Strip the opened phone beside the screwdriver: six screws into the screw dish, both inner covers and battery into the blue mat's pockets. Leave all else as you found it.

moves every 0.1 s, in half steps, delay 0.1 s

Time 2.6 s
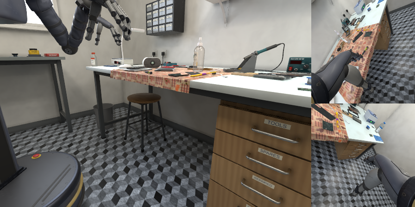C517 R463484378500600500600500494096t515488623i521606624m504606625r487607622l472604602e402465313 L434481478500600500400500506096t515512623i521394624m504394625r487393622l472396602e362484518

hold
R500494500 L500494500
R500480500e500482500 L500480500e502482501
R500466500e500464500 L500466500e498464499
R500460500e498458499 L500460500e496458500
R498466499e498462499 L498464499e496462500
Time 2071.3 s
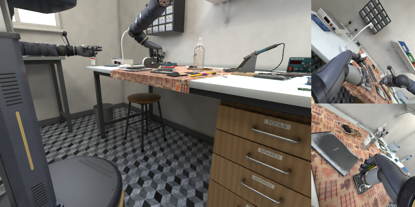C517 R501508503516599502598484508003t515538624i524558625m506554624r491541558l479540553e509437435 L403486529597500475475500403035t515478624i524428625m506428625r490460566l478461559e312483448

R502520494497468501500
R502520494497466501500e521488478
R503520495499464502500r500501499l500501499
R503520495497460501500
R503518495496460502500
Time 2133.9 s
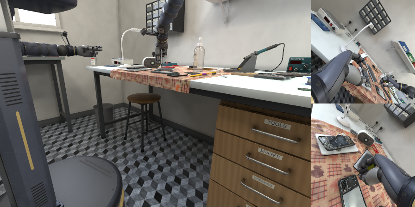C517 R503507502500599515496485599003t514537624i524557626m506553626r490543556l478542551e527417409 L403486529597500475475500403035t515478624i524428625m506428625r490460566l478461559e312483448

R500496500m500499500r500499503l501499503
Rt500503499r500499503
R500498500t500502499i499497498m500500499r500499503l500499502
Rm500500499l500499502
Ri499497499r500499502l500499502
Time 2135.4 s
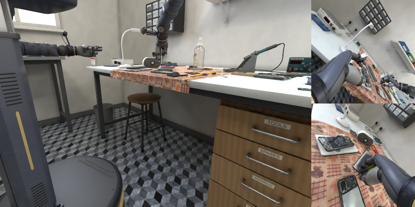C517 R503505502500599515496485599003t514537624i524558625m506553625r490542557l479541552e527416409 L403486529597500475475500403035t515478624i524428625m506428625r490460566l478461559e312483448

R499502502
R499506502501500498500t502508498
R499510502502500497500t502507498
R500510500m501499500
R500506500t502506498i499494498
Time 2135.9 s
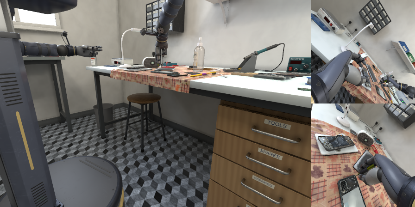C517 R503507502501599516496484599003t515537624i524558626m506553625r489543557l478541551e527418409 L403486529597500475475500403035t515478624i524428625m506428625r490460566l478461559e312483448

hold
Ri499495498m500499500r500500501l501500501
Rt501505499m499500500r500499502
Rl501499502
Rt501506498i499494498
Rt502507498m501499500
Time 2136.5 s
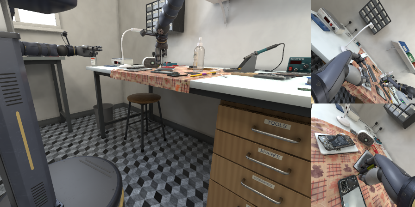C517 R503507502501599516496484599004t515537624i524558626m506553625r490542558l479541553e527418408 L403486529597500475475500403035t515478624i524428625m506428625r490460566l478461559e312483448

Rt502508497i499493498m501499499r500500499l500501499
Ri498493498m500498499r500501498
hold
Rt502509497l500500499
Ri498492497
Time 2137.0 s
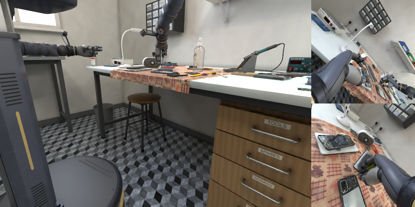C517 R503507502501599516496484599003t515537624i524558626m506553625r490543557l478541552e527418408 L403486529597500475475500403035t515478624i524428625m506428625r490460566l478461559e312483448

Rr500500499
Rl500501499
Rt502510497
Rr500501499
hold
R500502500t502511497i498491497
R500504500m500497499
R500506500i498492497m500498499
Rt503509497
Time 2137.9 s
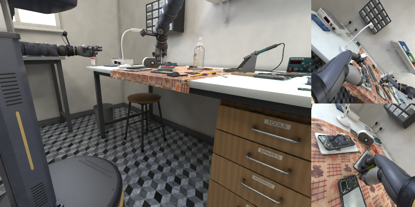C517 R503507502501599517496484599003t514537624i524557626m506553625r490543556l478542551e527419408 L403486529597500475475500403035t515478624i524428625m506428625r490460566l478461559e312483448

Rt502507498i499493498m501500500
Ri499494498
Rt502506498r500499501l501499501
Ri499495498
Rt502505498r500499502l501499502
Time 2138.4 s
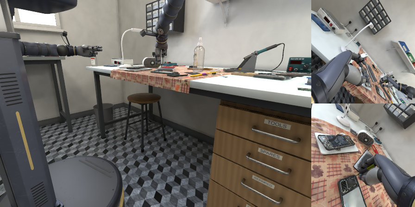C517 R503508502501599517496483599003t515537624i524558626m507553625r490543556l478542551e527419408 L403486529597500475475500403035t515478624i524428625m506428625r490460566l478461559e312483448

Rt502506498i499494498
Rt502508498i498493498
Rt502512496i498491497m499497499r500500499l500500499
Rt502513496r500501499
Rt502512496r500501498l500501499
Rt503511497i498492497m500498499l500501499
Rt503510497
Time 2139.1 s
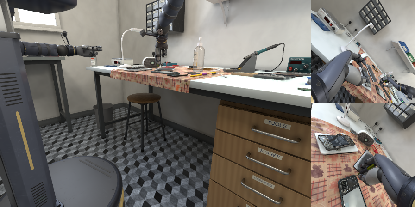C517 R503508502501599517496483599002t515538624i524557626m506553625r490543557l478541552e527419408 L403486529597500475475500403035t515478624i524428625m506428625r490460566l478461559e312483448

R500504500t503508498i498493498m501499500
R500500500
R500498500t502507498i498494498m501500500
Rt502505498i499495498r500500501l501499501
Rt501504499r500499502l501499502
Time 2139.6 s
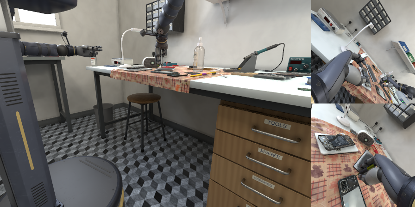C517 R503507502501599516496484599003t515537624i524558626m507553626r490543556l478542551e527418408 L403486529597500475475500403035t515478624i524428625m506428625r490460566l478461559e312483448

Rt501503499i499496499r500499503l501499503
R501500498t501505499r500499503
R501504498i498495499
R498506499t501505499
R500506500t501503499i499495498m499500500l500499501
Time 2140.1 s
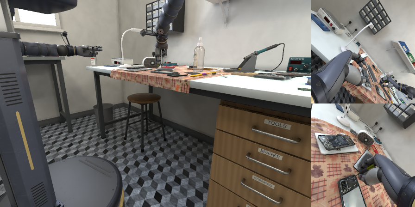C517 R503507502501599516496484599004t516537624i524558626m507553626r490542560l479541554e527419408 L403486529597500475475500403035t515478624i524428625m506428625r490460566l478461559e312483448

R500506500i499496498r500499501
Rt500502499r500499502l500499502
Rt500503499i499496499
Rt501507498i499494498m500499499
Rt502512496i498492497m500497498r500501498l501501498
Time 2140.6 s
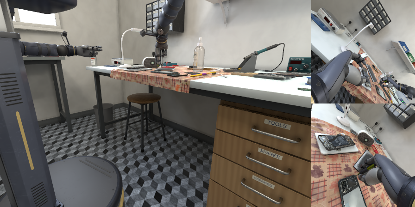C517 R503508502501599517496483599004t515536624i524558626m506553626r490541562l478539556e527419408 L403486529597500475475500403035t515478624i524428625m506428625r490460566l478461559e312483448

Ri498492497
Rt502512496i498492497r500500497
Rt502513496i498490497m500496499r500501497l500501498
Rt502514495m500496498
Rr499501498l500501498
Rt502512496i498491497r499501498l500501498
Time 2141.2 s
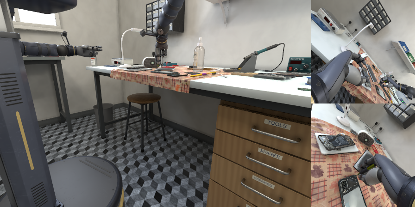C517 R503508502501599517496483599002t515537624i524557626m506553625r490542558l479541553e527419408 L403486529597500475475500403035t515478624i524428625m506428625r490460566l478461559e312483448

Rt502510497i498492497m500498499
Rt501509497i498493497m500499500
Rt501508498m500500501
R501502498t501507498i499494498
R501498498
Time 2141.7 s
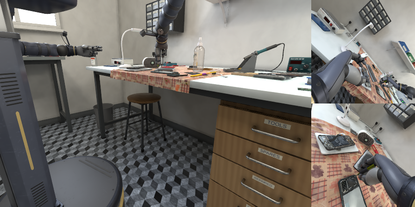C517 R503508502501599517496483599003t515537624i524558626m506552625r490543556l478542551e527419408 L403486529597500475475500403035t515478624i524428625m506428625r490460566l478461559e312483448

Rl500500501
R502500501t501505499m500501500r500500501l501499501
Rt501504499i499495499r500499502l501499502
Rt501503499r500499503l501499502
R500504500i499496499r500499503l501499503
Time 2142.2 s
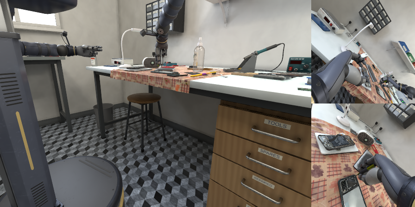C517 R503507502501599516496484599004t515537624i524558626m506553626r490542558l478541552e527418408 L403486529597500475475500403035t515478624i524428625m506428625r490460566l478461559e312483448

R500506500t501502500r500499503
Rr500499503l500499502
Rl500499502
Ri499497499r500500502
Rt500502499
R501506498l501500501
Rr500500501
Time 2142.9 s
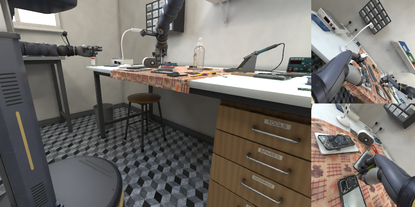C517 R503508502501599517496483599004t515536624i524558626m506553625r490541563l479539557e527419408 L403486529597500475475500403035t515478624i524428625m506428625r490460566l478461559e312483448

Rt501501500
Rr500499501l500500501
Rt501503499
Rt500503499
Rt500502499
hold
Rt501503499l500500499
Rt501506498i499495498r500501498
R501502498t501507498i499494498m500499499r500500497l501501498
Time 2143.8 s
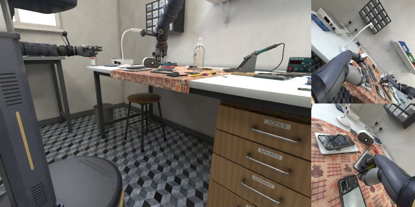C517 R503508502501599517496483599004t515536624i524558626m506553625r490540564l478539558e527419408 L403486529597500475475500403035t515478624i524428625m506428625r490460566l478461559e312483448

R501498498t501508498l501501498
R500498500t501509498i498493498m500498499r500500497l501501498
Rt501510497i498492497m500497499l500500498
Rr500501497l500500498
Rt502507498i498494498m500498500l500501498
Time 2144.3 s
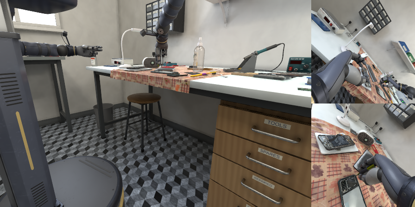C517 R503507502501599516496484599003t515537624i524557626m506553625r490541560l479540554e527418408 L403486529597500475475500403035t515478624i524428625m506428625r490460566l478461559e312483448

R500504500t502505499m500499500
R500506500t502504499i499495499m501500500r500501500
Rt501504499i499496499r500500501l500499501
Rt501503499r500500502l500499502
R500506500r500499503l501499503
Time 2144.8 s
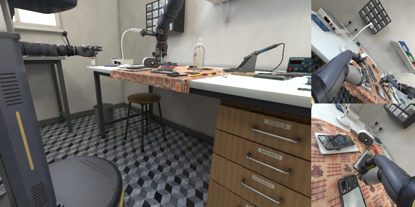C517 R503507502501599517496483599004t515537624i524558626m507553626r490541559l478541553e527419408 L403486529597500475475500403035t515478624i524428625m506428625r490460566l478461559e312483448

Rt501502499i499497499r500500503
Rr500500503l501500502
hold
Rm499500500
Rt501505499i499496498
Rt501506499i499495498r500500499l500500499
Rt501507498i499494498m500499499r500500498l500500498
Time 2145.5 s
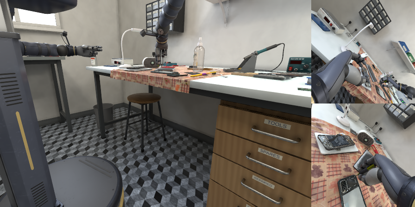C517 R503508502501599517496483599004t515536624i524558626m506553625r490541563l479540557e527419408 L403486529597500475475500403035t515478624i524428625m506428625r490460566l478461559e312483448

Rt501509497m500498499r500500497
Rt501507498l500500498
Rm500499500r500501497l500501498
hold
R501500498t502506498
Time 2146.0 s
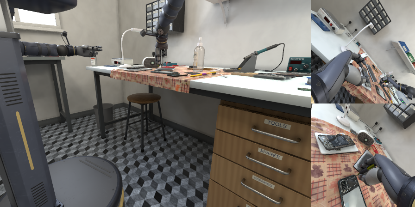C517 R503508502501599517496483599003t515537624i524557626m506553625r490542559l479541554e527419408 L403486529597500475475500403035t515478624i524428625m506428625r490460566l478461559e312483448

R501498498
Rt502505499i498495499m501500500r499500501
Rl500499501
Rt501505499i499495498
Rt501504499i499495498r500500501
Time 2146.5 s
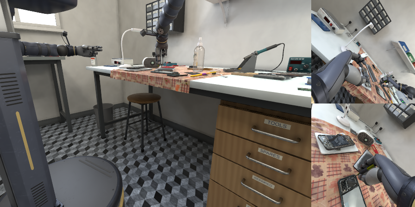C517 R503507502501599516496484599004t515536624i524558626m507553626r490542559l478540554e527418408 L403486529597500475475500403035t515478624i524428625m506428625r490460566l478461559e312483448

R499504502i499496498r500499502l501500501
R499506502t500503499l501500502
R500506500i499497499r500499502
Rt500503499r500500502l500499502
Rm500501500
Rt501505499i499496499
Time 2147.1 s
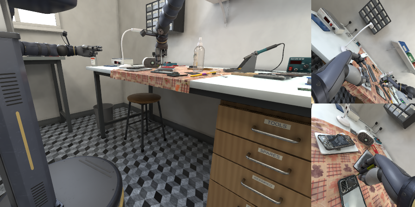C517 R503508502501599517496484599005t515536624i524558626m507553625r490541562l478539557e527419408 L403486529597500475475500403035t515478624i524428625m506428625r490460566l478461559e312483448

Rt501506499i499495499m499500500r500500499l501501499
Rt501508498i499495498m500499500r500500498l501501498
Rt501507498r500501497
Rt501505499
Rt501504499i499496499r500500499
Rt501503499m499500500r500500501
Ri499497499r500499502l500500501
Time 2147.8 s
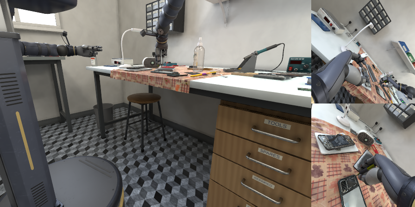C517 R503508502501599517496484599004t515536625i524557626m507553626r490542560l479540555e527419408 L403486529597500475475500403035t515478624i524428625m506428625r490460566l478461559e312483448

Rl500500502
Rt500503499r500500502
Rt501505499i499496499r500500501
R501502498t501507498i499495498m501499499r500500499l500500499
R501498498t501509497i499494498m501498499r500500497l500500498
R502498501t501507498i499495498
R501498503i499494498r500501498l501501498
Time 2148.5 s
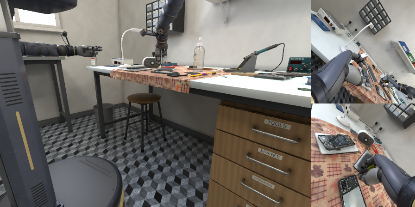C517 R503507502501599516496484599004t515537624i524558626m506554625r490541561l478540556e527419408 L403486529597500475475500403035t515478624i524428625m506428625r490460566l478461559e312483448

Rr500501498
R499500502t501505499i499495499m499499500r500501499
R500504500
R500506500r500500501l500499501
R501506498m500499499
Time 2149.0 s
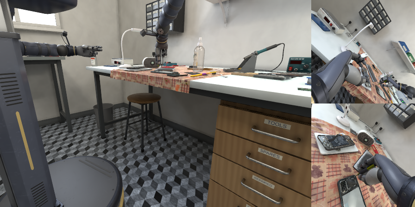C517 R503507502501599516496484599004t515536624i524557626m506554626r490542559l479541554e527419408 L403486529597500475475500403035t515478624i524428625m506428625r490460566l478461559e312483448

Rt501504499i499496499
Rr500499501l500500501
Rt501503499i499497499r500499502
Rt501502499l501500502
Rr500500502l501499502
hold
Rt501506499i499495498
Rt501508498i499494498m500498499r500500499l500501499
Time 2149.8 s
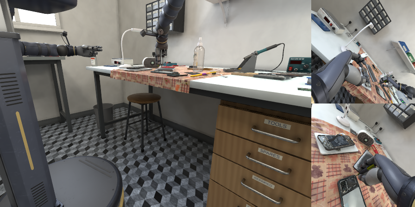C517 R503508502501599517496483599005t515536624i524557626m506554625r490541563l479539557e527419408 L403486529597500475475500403035t515478624i524428625m506428625r490460566l478461559e312483448

Rt501509498r500500497l500500498
Rt501507498l500500498
Rt501506498i498495498r499500497l500500498
Rt501505499m500499500r499501499
Rt501504499i499496499
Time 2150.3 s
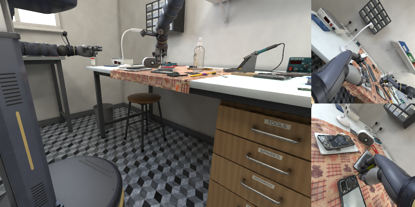C517 R503508502501599517496483599004t515537624i525557626m506554625r490541560l479540555e527419408 L403486529597500475475500403035t515478624i524428625m506428625r490460566l478461559e312483448

Ri499496499r500500501l500500501
Rt501503499r500500502
R500502500i499497499l501500502
R500498500t501502499r500500502
Rr500500502
Rl500500501
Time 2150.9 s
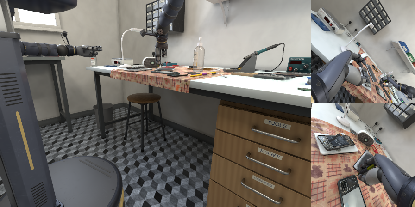C517 R503507502501599516496484599005t515536624i524558626m506554626r490541562l479540556e527419408 L403486529597500475475500403035t515478624i524428625m506428625r490460566l478461559e312483448

R501498498t501505499i499496499
R501500498t501507498i499495498r500500499
R500504500t501508498m500499499r500500498l500500498
R500506500t501507498r500500497
R500506500t501506499l501501498
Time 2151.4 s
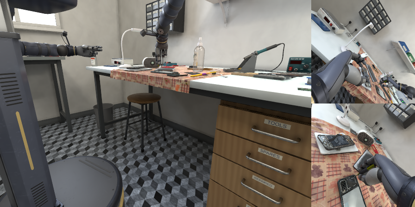C517 R503507502501599516496484599004t515536624i524557626m506553625r490541562l478540557e527419408 L403486529597500475475500403035t515478624i524428625m506428625r490460566l478461559e312483448

Rt501508498r500501498l501501498
Rt502510497i498494498m500498499r500501498
Rt502508497r500501498l500501498
Rt501507498i499495499m500499500
Rl500500499
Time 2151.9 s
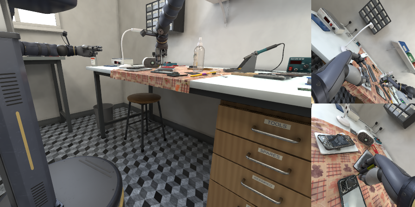C517 R503508502501599516496484599004t515536624i524557626m506553625r490542558l478541553e527419408 L403486529597500475475500403035t515478624i524428625m506428625r490460566l478461559e312483448

Rt502509498i499493498m500498500
Rt502508498i499494498m500498499
Rt502506498i499495498m500499499
Rt501505499i499496499r500500501l501500501
Rt501504499m501500500r500499502l501499502
Ri499497499r500499503l501499503
Rt501503499r500499503
Rm499500500l500499502
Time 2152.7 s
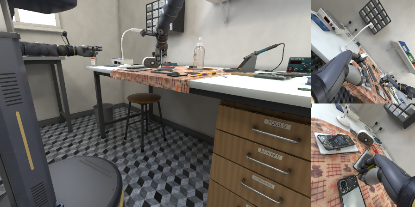C517 R503508502501599517496483599004t515536625i524557626m507554626r490541560l479540555e527419408 L403486529597500475475500403035t515478624i524428625m506428625r490460566l478461559e312483448

R498502499i499498499r500500502
R498498499t501503499r500500502l500500502
R500498500i499497499
Rt501505499i499495499m500499500
Rt501507498i499495498r500500499l500500499
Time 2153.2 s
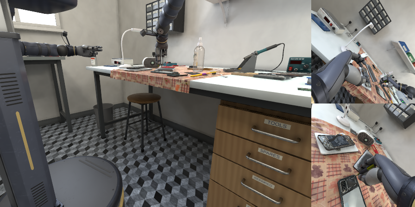C517 R503507502501599516496484599005t515536624i524558626m506554626r490541563l479540557e527419408 L403486529597500475475500403035t515478624i524428625m506428625r490460566l478461559e312483448

Rt501508498i499494498m500498499r500500497l500500498
R500504500t501506498i499495498
R500506500t501505499i499496499l501501498
R500506500m501500500
hold
hold
